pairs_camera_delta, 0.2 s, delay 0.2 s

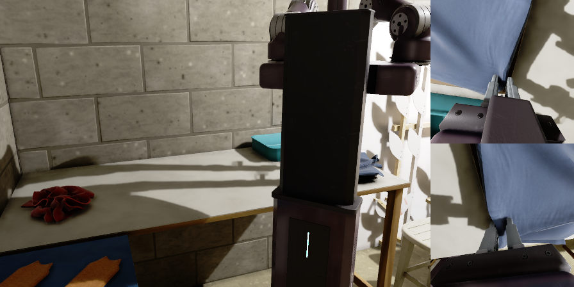R 472 86 1444, 2 96 27, 95 -10 30, 21. L 415 48 1597, 2 97 26, -95 10 -30, 20. Base. Camera 1342, -2 -96 -27

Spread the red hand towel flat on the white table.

R: position x=-13 y=+1 z=-2 rotation rx=-0.2 ry=-0.4 rz=-0.4 grip=+19 | L: position x=-12 y=+1 z=-1 rotation rx=-0.2 ry=-0.3 rz=-0.1 grip=+20 | base forward=+0 left=+0 turn_left=+0.0
